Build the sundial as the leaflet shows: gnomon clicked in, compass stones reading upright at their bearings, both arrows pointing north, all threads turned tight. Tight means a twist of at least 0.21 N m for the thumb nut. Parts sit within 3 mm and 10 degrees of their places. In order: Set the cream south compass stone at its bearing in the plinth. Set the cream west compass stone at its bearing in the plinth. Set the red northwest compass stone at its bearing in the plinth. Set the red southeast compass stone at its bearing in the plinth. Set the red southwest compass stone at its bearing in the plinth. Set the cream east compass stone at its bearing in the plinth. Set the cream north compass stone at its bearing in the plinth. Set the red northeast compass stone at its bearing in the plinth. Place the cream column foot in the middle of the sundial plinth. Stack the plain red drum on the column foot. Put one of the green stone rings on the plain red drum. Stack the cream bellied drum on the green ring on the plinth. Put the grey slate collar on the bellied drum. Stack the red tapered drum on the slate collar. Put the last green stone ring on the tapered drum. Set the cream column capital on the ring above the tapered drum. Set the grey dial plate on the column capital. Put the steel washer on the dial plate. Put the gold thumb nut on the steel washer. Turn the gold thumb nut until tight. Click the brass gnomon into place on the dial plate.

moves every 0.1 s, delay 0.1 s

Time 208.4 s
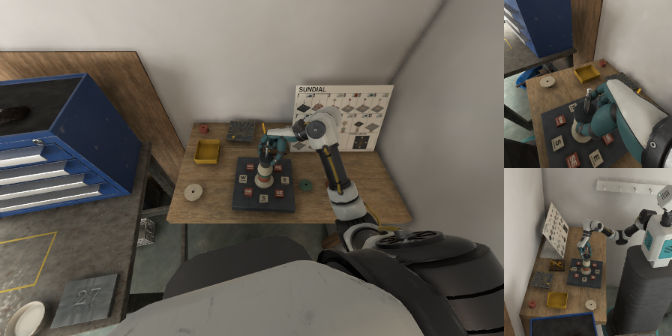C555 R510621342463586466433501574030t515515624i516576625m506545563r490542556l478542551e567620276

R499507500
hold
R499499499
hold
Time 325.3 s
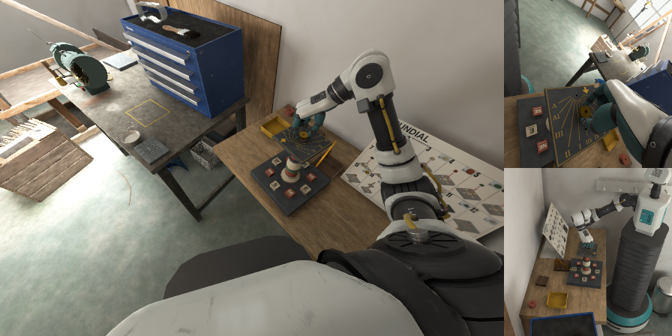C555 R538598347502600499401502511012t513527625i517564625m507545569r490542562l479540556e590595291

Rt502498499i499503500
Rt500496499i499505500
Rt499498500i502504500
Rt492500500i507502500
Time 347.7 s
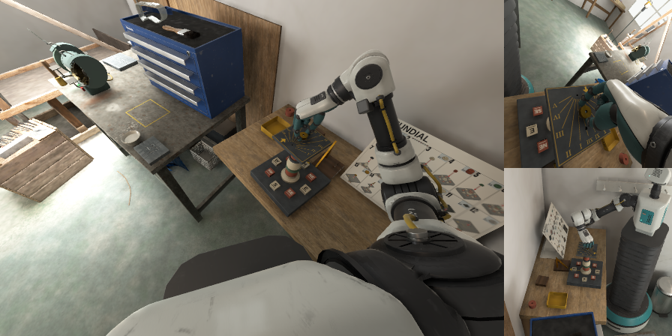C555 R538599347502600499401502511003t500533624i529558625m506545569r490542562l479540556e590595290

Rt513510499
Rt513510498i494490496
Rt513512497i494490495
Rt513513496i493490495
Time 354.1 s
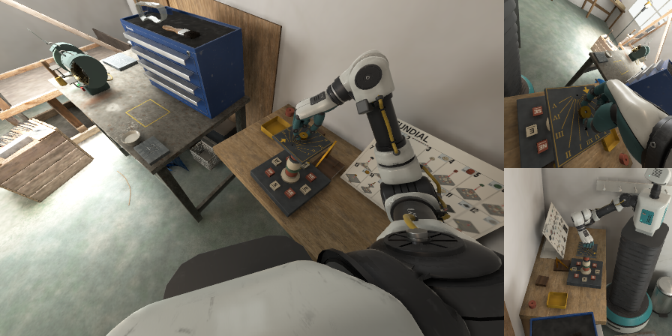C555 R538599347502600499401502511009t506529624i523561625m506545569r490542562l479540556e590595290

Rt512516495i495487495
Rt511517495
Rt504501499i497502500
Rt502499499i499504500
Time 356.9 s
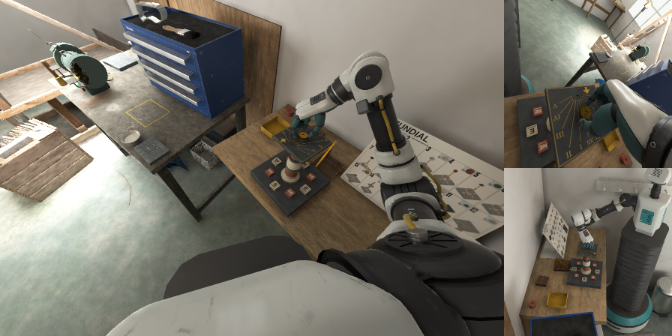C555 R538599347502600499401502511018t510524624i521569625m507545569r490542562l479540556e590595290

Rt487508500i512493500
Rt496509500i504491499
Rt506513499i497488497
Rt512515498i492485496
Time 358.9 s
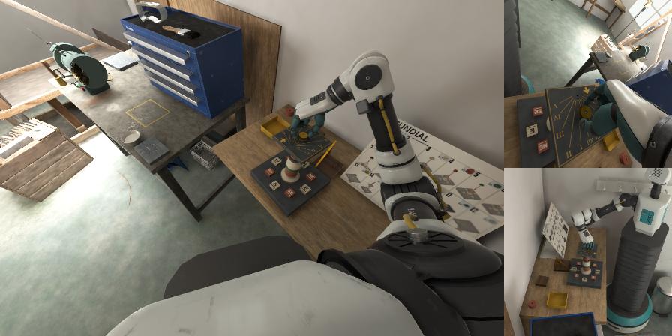C555 R538599347502600499401502511017t507525624i524568625m506545569r490542562l479540556e590595290

Rt492509500i507492500
Rt502511499i499489498
Rt510514498i493486496
Rt512515498i492486496
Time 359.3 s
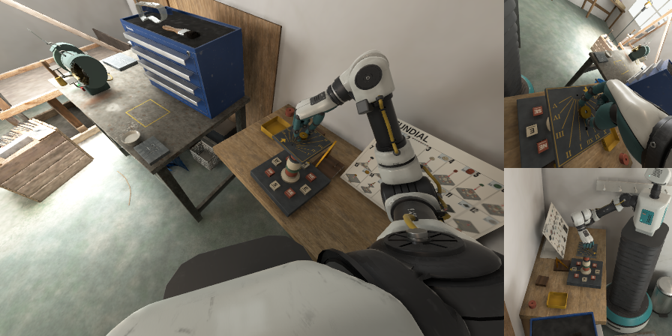C555 R538599347502600499401502511003t500534624i530558625m506545569r490542562l479540556e590595290

Rt514509500i494490497
Rt514509499i494490496
Rt514510498i494490495
Rt514512497i494489495
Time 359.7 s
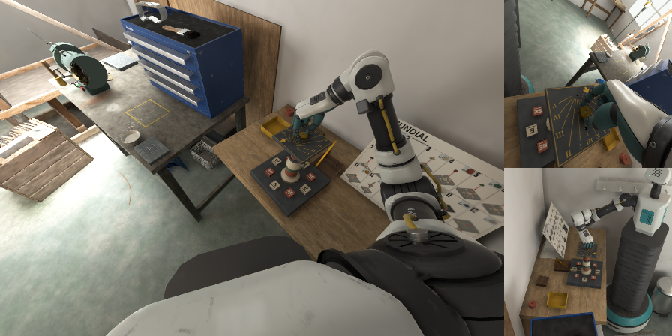C555 R538599347502600499401502511007t503531625i526560625m506545569r490542562l479540556e590595290

Rt514513496i494489495
Rt513514495i494488495
Rt513515495i495487495
Ri496486495
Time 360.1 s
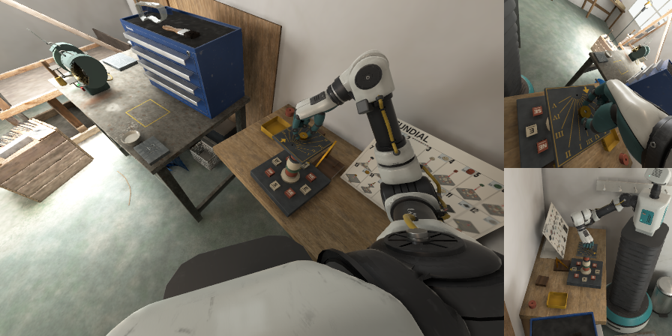C555 R538599347502600499401502511011t510528625i520563625m506545569r490542562l479540556e590595290

Rt509517495
Rt502499499i498503500
Rt501497499i500506500
Rt499497499i501506500
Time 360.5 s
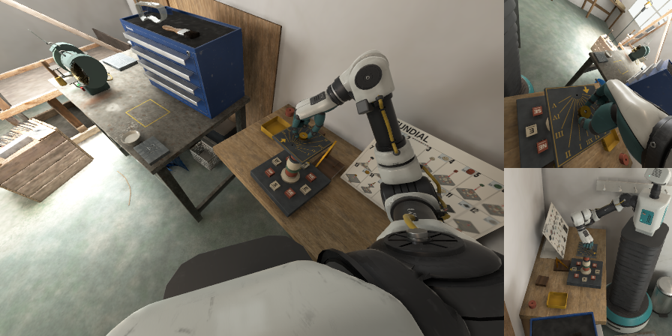C555 R538599347502600499401502511015t515525624i515566625m507545569r490542562l479540556e590595290

Rt494499500i506503500
Rt488503500i512498500
Rt485507500i514494500
Rt489508500i510492500
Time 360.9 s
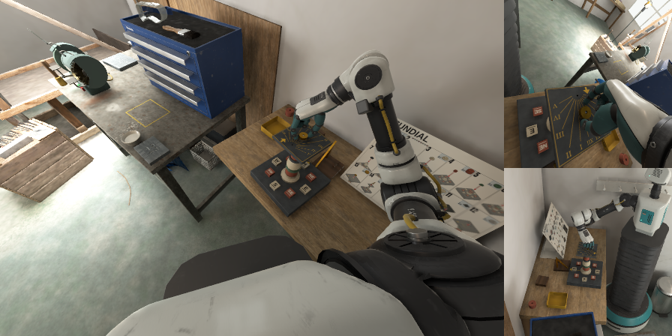C555 R538599347502600499401502511016t506525624i525568625m506545569r490542562l479540556e590595290

Rt497510500i502491499
Rt507513499i495487497
R499499499t512515498i492485496
Rt514510499i494490497
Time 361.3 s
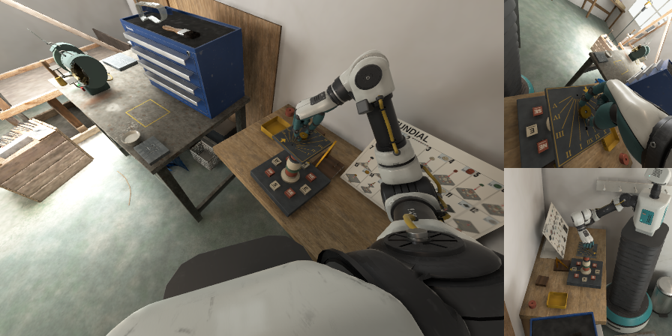C555 R538599347502600499401502511002t500534624i529558625m506545569r490542562l479540556e590595290

hold
Rt514510498i494490495
Rt514511497i494489495
Rt514512496i494489495
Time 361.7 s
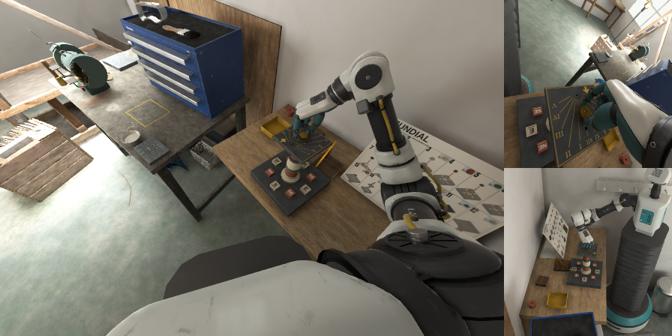C555 R538599347502600499401502511007t504531624i526561625m506545569r490542562l479540556e590595290

Rt514513495i494488495
Rt513515495i494488495
Rt512516495i495487495
Rt510517495
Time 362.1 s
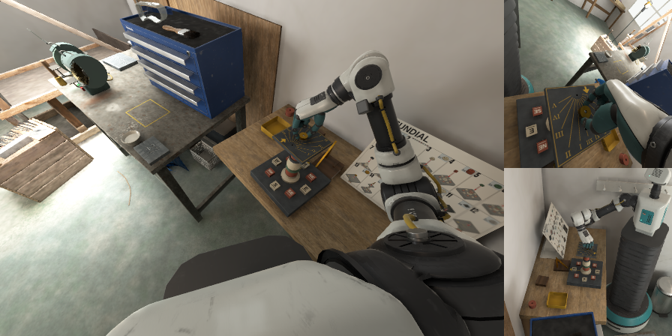C555 R538599347502600499401502511011t511528624i519563625m506545569r490542562l479540556e590595290

Rt503500499i497502500
Rt502497499i499505500
Rt501496499i500505500
Rt497498500i504503500
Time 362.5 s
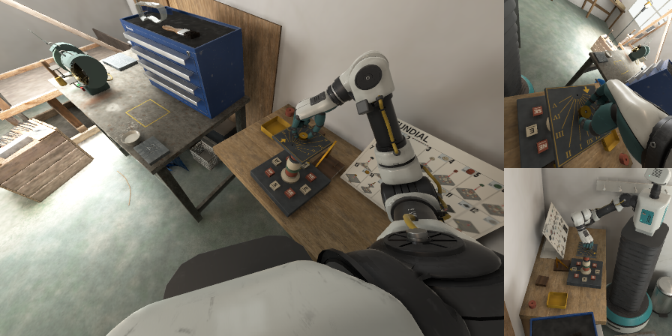C555 R538599347502600499401502511016t515525624i515567625m507545569r490542562l479540556e590595290

Rt490501500i510500500
Rt485505500i514495500
Rt486508500i512493500
Rt494509500i505492499
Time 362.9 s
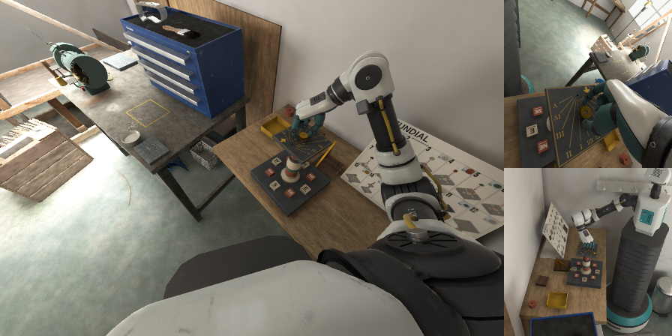C555 R538599347502600499401502511012t500528624i530565625m506545569r490542562l479540556e590595290

Rt504512500i498489498
Rt511515498i493486496
Rt514510499
Ri494490497
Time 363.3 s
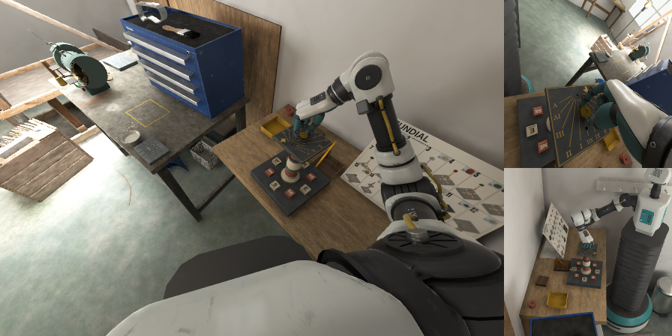C555 R538599347502600499401502511003t500534624i529558625m506545569r490542562l479540556e590595290

Rt514510498i494490496
Ri493490496
Rt513512496i493489495
Rt513513496i494489495
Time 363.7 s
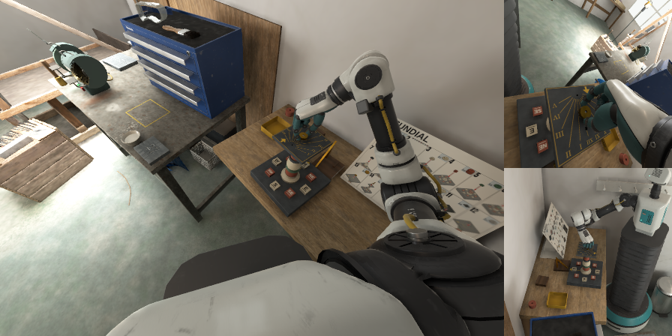C555 R538599347502600499401502511008t505530625i525561625m506545569r490542562l479540556e590595290

Rt513515495i495488495
Rt512516495i496487495
hold
Rt504501499i497501500
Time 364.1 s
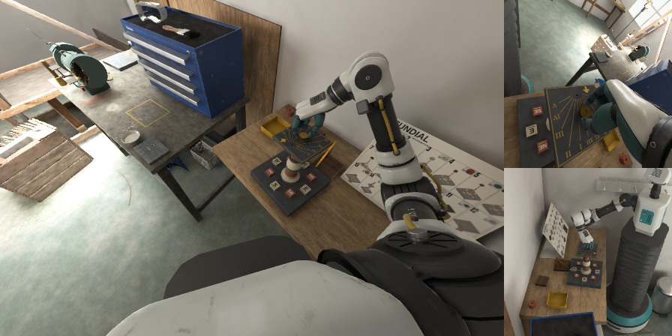C555 R538599347502600499401502511012t514527624i517564625m507545569r490542562l479540556e590595290

Rt502499499i498504500
Rt501497499i498506500
Rt499498500i501504500
Rt493500500i507501500
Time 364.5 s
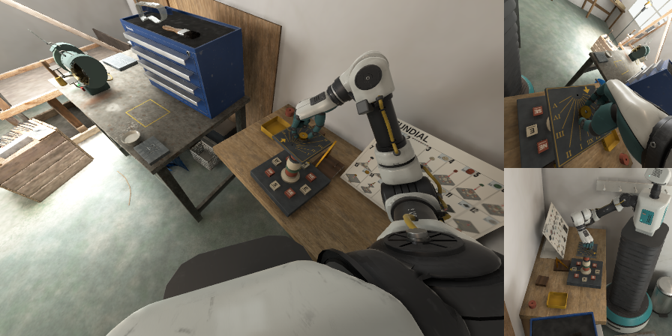C555 R538599347502600499401502511018t515524624i515569625m507545569r490542562l479540556e590595290

Rt487503500i513497500
Rt485507500i514493500
Rt490508500i509492500
Rt500510500i501490499
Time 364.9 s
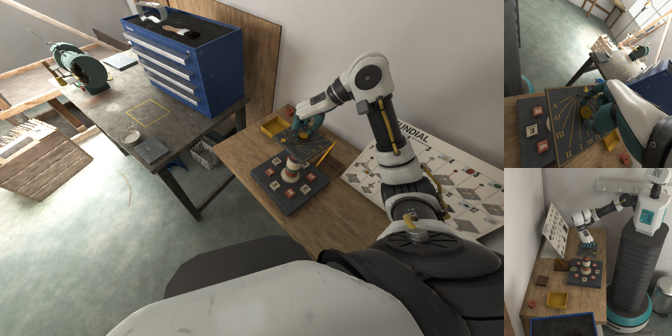C555 R538599347502600499401502511012t500528624i530565625m506545569r490542562l479540556e590595290

Rt509514499i494487497
Rt512515498i492486495
Rt513510499i494490496
Rt513510498i494490496
Rt513510498i494490496
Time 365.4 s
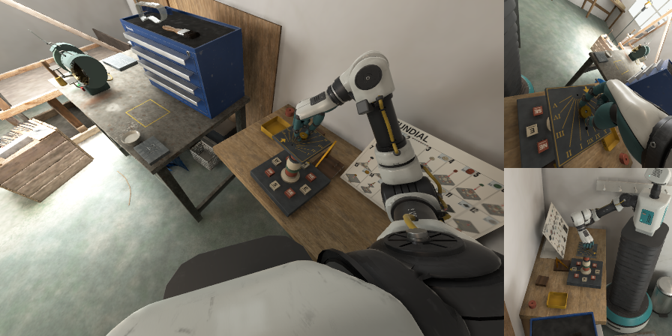C555 R538599347502600499401502511004t501533624i528559625m506545569r490542562l479540556e590595290

Rt514511497i494490495
Rt514513496i494489495
Rt514514495i494488495
Rt513515495i494487495
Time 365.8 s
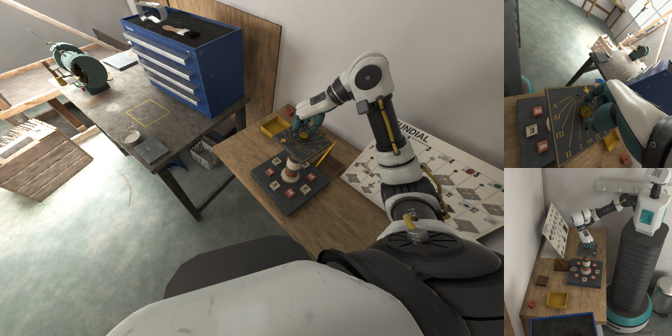C555 R538599347502600499401502511009t506529624i524562625m506545569r490542562l479540556e590595290

Rt512516495
hold
Rt502500499i498502500
Rt501497499i499505500
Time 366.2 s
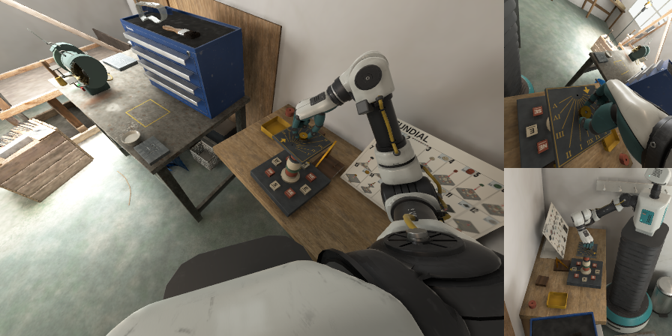C555 R538599347502600499401502511012t515527625i516564625m507545569r490542562l479540556e590595290

Rt500497499i500505500
Rt495499500i505503500
Rt488502500i510499500
Rt485506500i514495500
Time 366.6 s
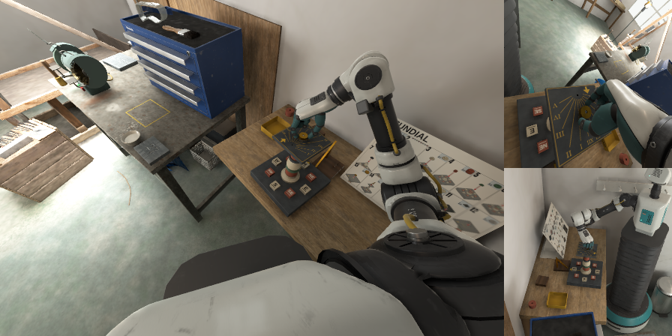C555 R538599347502600499401502511018t514524624i517569625m507545569r490542562l479540556e590595290

Rt487507500i512493500
Rt496509500i504491499
Rt505512500i496488498
Rt511515498i492485496
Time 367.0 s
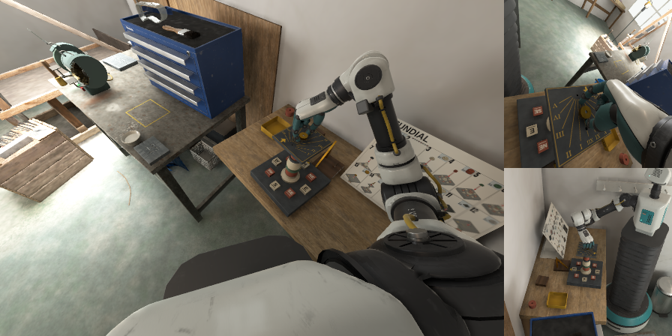C555 R538599347502600499401502511007t498531624i531562625m506545569r490542562l479540556e590595290

Rt514510499i494490497
hold
Rt513510498i494490496
Rt513511497
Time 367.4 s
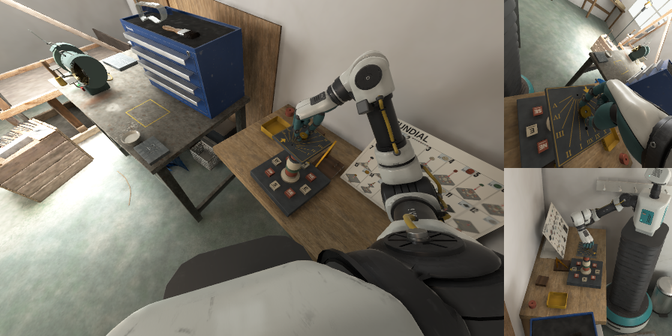C555 R538599347502600499401502511004t502532624i528559625m506545569r490542562l479540556e590595290

Rt514512496i493490495
Rt514513496i493489495
Rt514514496
Rt513516495i496487495
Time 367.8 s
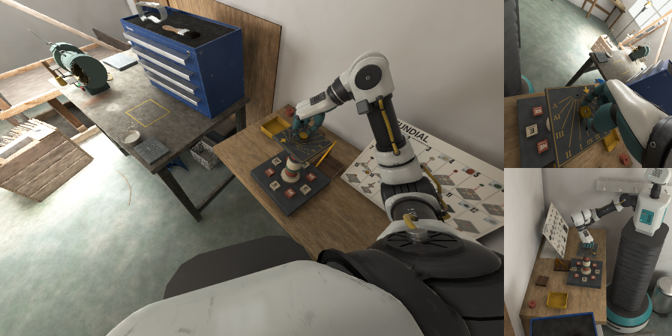C555 R538599347502600499401502511009t506529624i522562625m506545569r490542562l479540556e590595290

Ri497487495
Rt505500500i496502500
Rt504498499i498505500
Rt503496499i500506500
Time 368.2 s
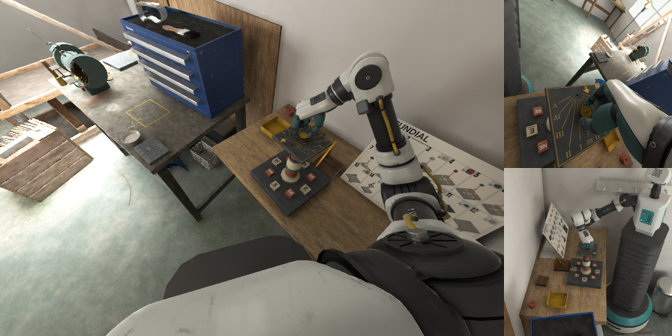C555 R538599347502600499401502511013t513527624i516564625m507545569r490542562l479540556e590595290

Rt499498500i503504500
Rt491500500i508500500
Rt486505500i513496500
Rt485508500i513493500
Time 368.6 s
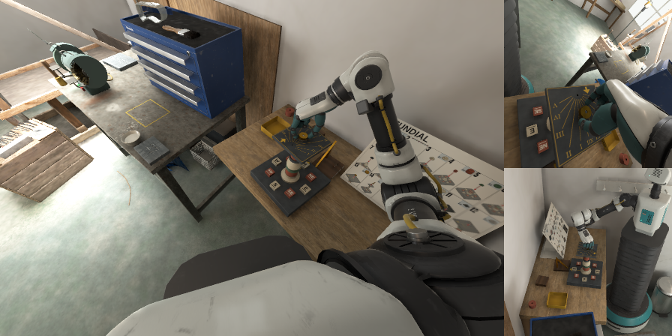C555 R538599347502600499401502511018t512524624i519569625m507545569r490542562l479540556e590595290

Rt492508500i507492500
Rt502511499i499489498
Rt510514498i493486496
Rt512515498i493486496
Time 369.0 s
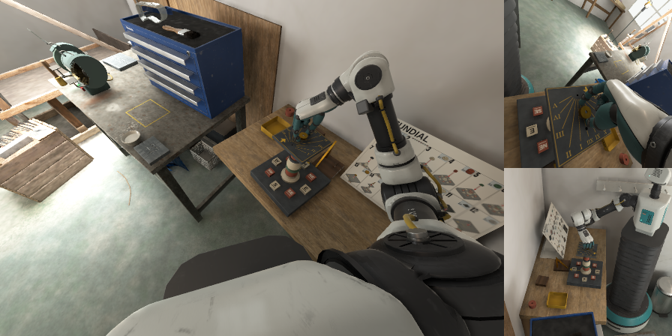C555 R538599347502600499401502511004t500533624i530559625m506545569r490542562l479540556e590595290

Rt513510499i494490496
Rt513510499
Rt514511497i494490495
Rt514511497i494490496
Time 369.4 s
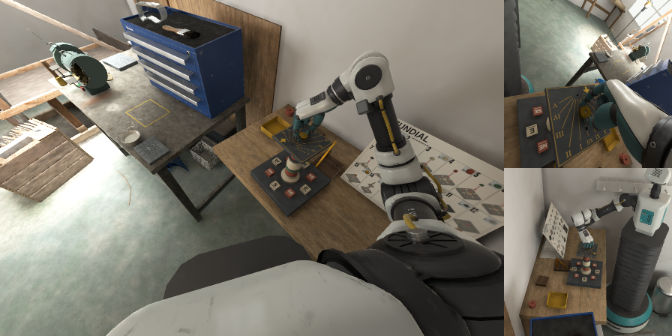C555 R538599347502600499401502511005t502532624i527559625m506545569r490542562l479540556e590595290

Rt514512496i493489495
Rt515513496i494489495
Ri495488495
Rt513516495i496487495
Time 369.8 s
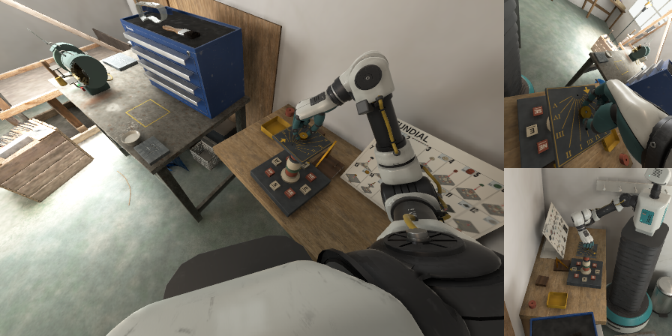C555 R538599347502600499401502511010t508528624i520563625m506545569r490542562l479540556e590595290

Rt512517495
Rt506499499i497503500
Rt505496500i499506501
Rt502496500i501506501
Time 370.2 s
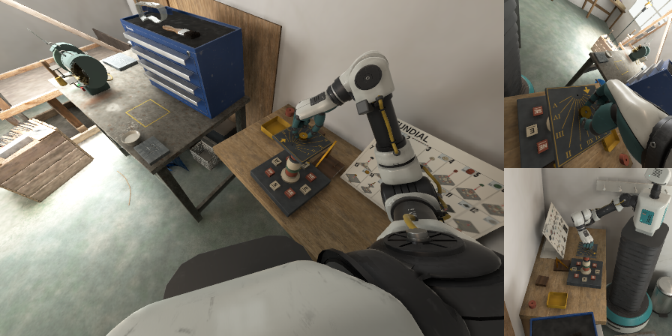C555 R538599347502600499401502511015t514525624i515566625m507545569r490542562l479540556e590595290

Rt495499500i506503500
Rt488503500i512498500
Rt485507500i514494500
Rt489508500i510492500
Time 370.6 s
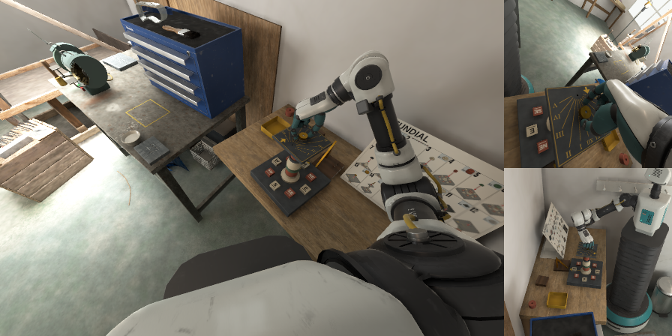C555 R538599347502600499401502511014t503526624i527567626m506545569r490542562l479540556e590595290

Rt498510500i502491499
Rt507513499i495487497
Rt512515498i493485495
Rt513510499i494489497
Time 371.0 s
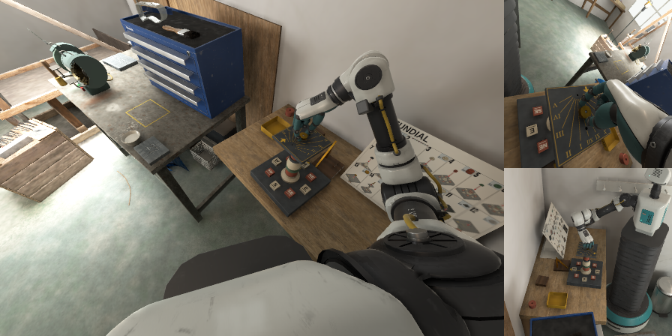C555 R538599347502600499401502511003t501534624i529558625m506545569r490542562l479540556e590595290

R498499499t513509498i494490496
Rt513510498i493490496
Rt514511497i494490495
Rt515512497i494490495
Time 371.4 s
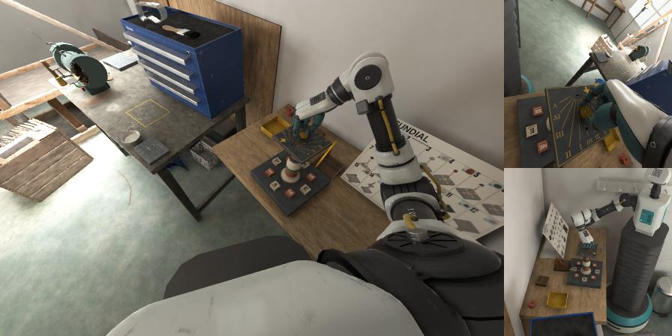C555 R538599347502600499401502511006t502532624i525560625m506545569r490542562l479540556e590595290

Rt515513496i494489495
Rt515513495i494489495
Rt515515495
Ri497487496
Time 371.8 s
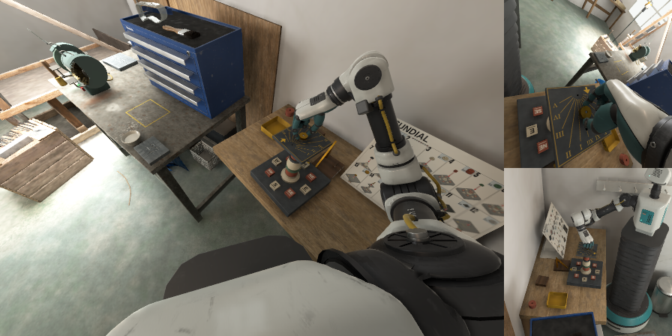C555 R538599347502600499401502511010t506529624i519563625m506545569r490542562l479540556e590595290

Rt509514496i499488496
Rt507506499i498496499
Rt507497500i499504500
Rt507496500i499506500
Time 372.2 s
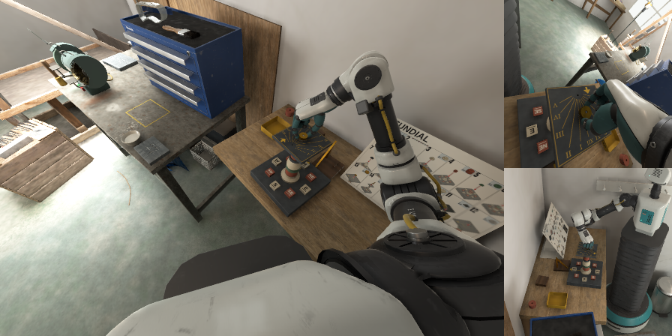C555 R538599347502600499401502511014t511526624i516565625m507545569r490542562l479540556e590595290

hold
Rt501499500
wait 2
Rm500500501
Rm500500502r500499503l500500502
Rr500498504
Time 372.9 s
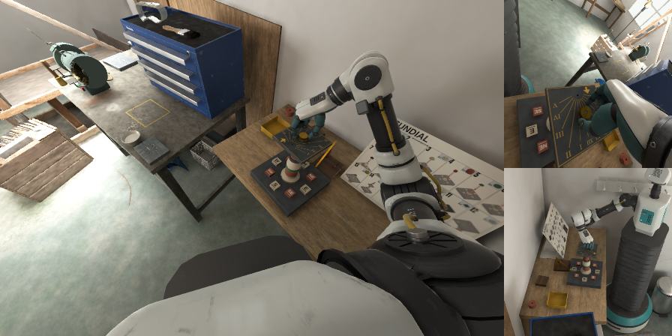C555 R538599347502600499401502511019t515523624i515570625m507545570r490542562l479540556e590595290

Rm500500502
R500499499l500500501
R501499500
Rm500499501l500499501
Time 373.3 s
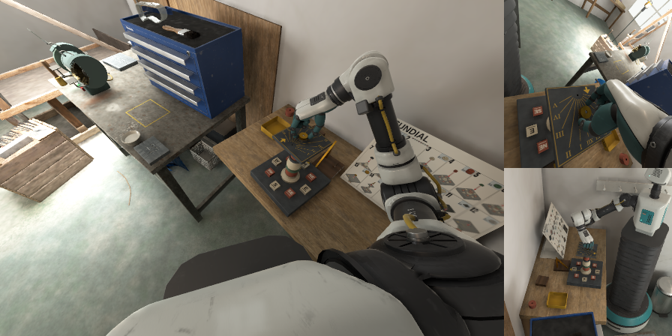C555 R538599347502600499401502511019t515523624i515570625m507545572r490540566l479540558e590595290

hold
Rm500499501
Rm500500501l500500501
Rm500500501
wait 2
Rt500504500i500496500
hold
Ri500496500
